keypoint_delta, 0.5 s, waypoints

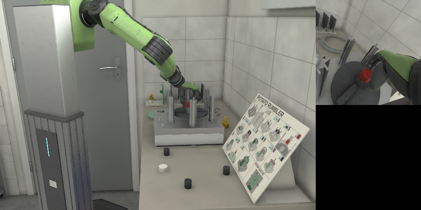R 158 428 1406, 12 99 11, 89 -16 43, 52, tips 15 13 124, 24 80 125, 6 81 125, -10 40 66. Base. Camera 1360, -1 30 95, 100 2 0

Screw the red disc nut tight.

R538495498502499483460505524t499500500m499501500r500500499 B500500500
